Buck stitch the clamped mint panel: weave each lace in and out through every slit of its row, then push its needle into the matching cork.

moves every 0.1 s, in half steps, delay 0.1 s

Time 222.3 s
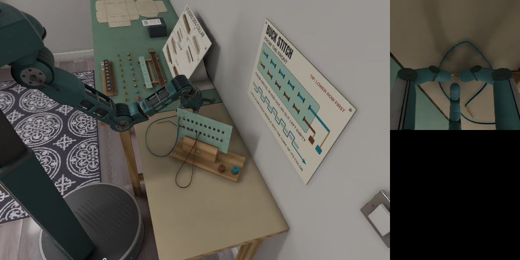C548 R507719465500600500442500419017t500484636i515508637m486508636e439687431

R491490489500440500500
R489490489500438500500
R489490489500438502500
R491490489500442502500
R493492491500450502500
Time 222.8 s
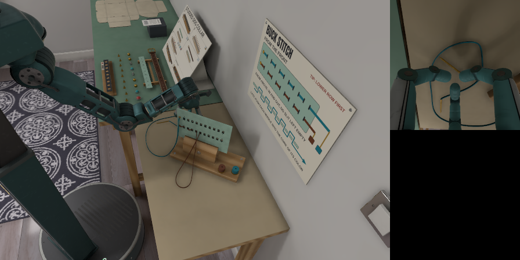C548 R505717462500600499494500400017t500484636i515508637m486508636e444684429

R495492493500460500500
R495494493500472500500
R496496496500482502500
R498498498500490502500
R500500500
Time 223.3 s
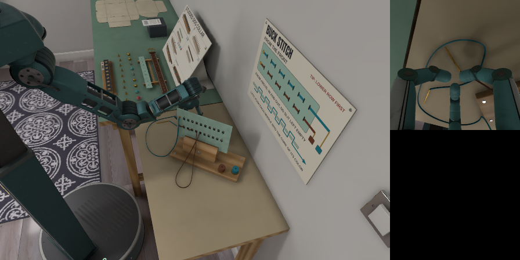C548 R503715460500600500523500403017t500484636i515508637m486508636e447681429

hold
hold
R505510509500502500500
R510522515500504500500
R510526515500504500500
R509524511
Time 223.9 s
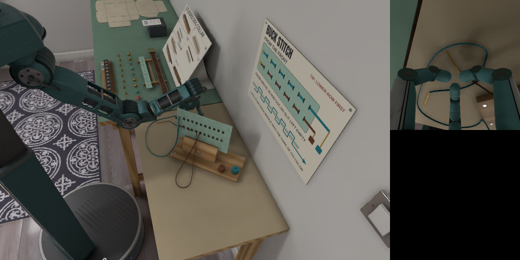C548 R504717462500600500522500403017t500484636i515508637m486508636e448680429

R505522507500502498500
R502518500
R497512494
R495506487
R497504488
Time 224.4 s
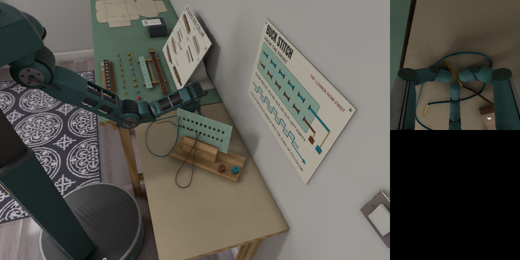C548 R505723463500600500521500402017t500484636i515508637m486508636e447681429

R499504492
R498504496
hold
hold
Rt500505500i496497500m504498500
hold
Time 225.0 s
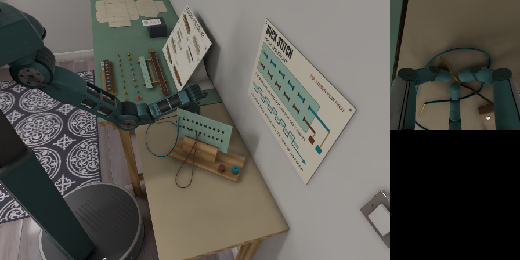C548 R505723461501600500521500402016t500484636i514508636m486508636e446682428

Rt500504500i496498500m504498500
Rt500504500i496498500m504498500
Rt500504500i496498500m504498500
Rt500504500i496498500m504498500
Rt500505500i501500500m504498500
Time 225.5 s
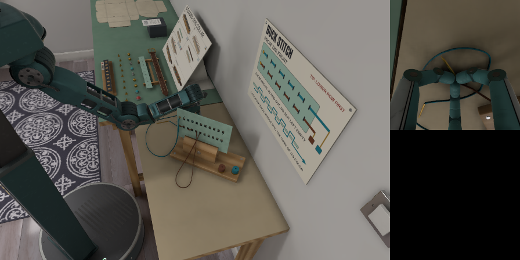C548 R505723461501600500521500402004t500490636i509505637m491505636e446682428

Rt500503499i499499499m503498499
Rt500503497i494497496m505497496
hold
R500498500t500504497i493496496m506497496
R500482500i492495496m506496496
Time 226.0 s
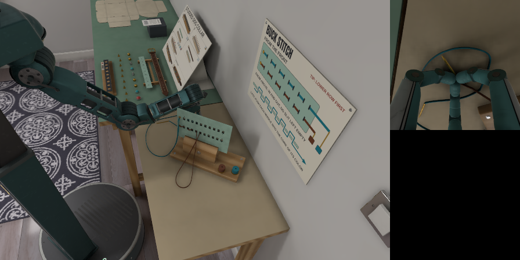C548 R505723461501600500521500402002t500492637i510506637m492504637e446682428

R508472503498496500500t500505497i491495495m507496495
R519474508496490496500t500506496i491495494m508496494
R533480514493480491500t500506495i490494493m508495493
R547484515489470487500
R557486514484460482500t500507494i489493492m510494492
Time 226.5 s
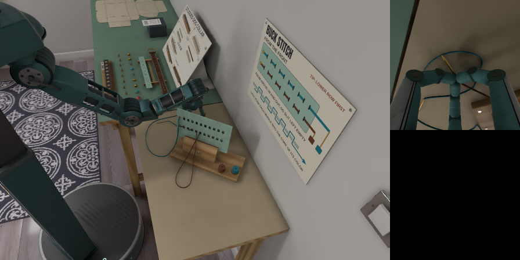C548 R509718462504600497528496404002t500492637i510506637m492504637e450677431

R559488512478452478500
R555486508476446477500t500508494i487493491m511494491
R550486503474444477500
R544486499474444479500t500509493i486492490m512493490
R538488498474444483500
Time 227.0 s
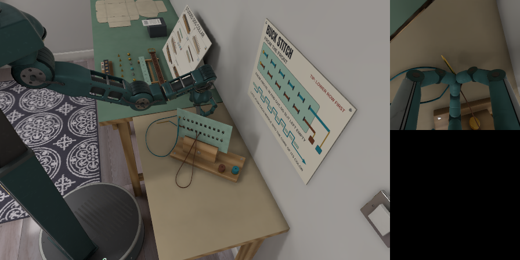C548 R524714464526595485563471428001t500493637i510506637m493504637e459664439

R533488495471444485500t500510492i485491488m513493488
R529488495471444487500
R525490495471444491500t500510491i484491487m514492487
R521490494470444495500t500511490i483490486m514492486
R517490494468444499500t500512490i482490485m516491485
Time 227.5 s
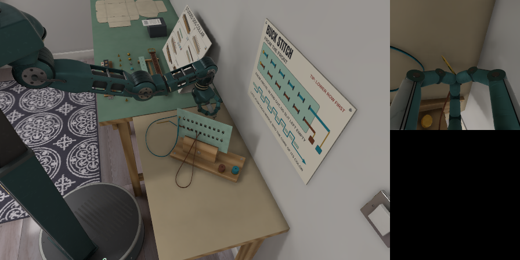C548 R534711463547586481583449478001t500493637i510506637m493504637e461657444

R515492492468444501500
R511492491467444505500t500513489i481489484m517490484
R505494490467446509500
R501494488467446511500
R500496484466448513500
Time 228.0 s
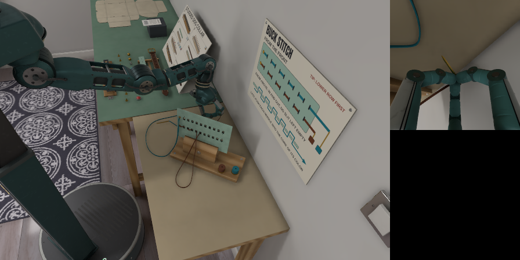C548 R537709461555582483581454537000t500493637i510506637m493504637e461654448

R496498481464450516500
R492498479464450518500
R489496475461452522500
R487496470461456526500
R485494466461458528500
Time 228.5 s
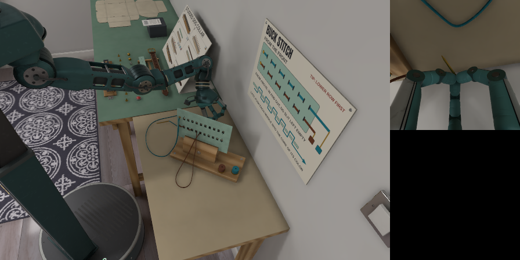C548 R536708455549585481557485581000t500493637i510506637m493504637e459655450

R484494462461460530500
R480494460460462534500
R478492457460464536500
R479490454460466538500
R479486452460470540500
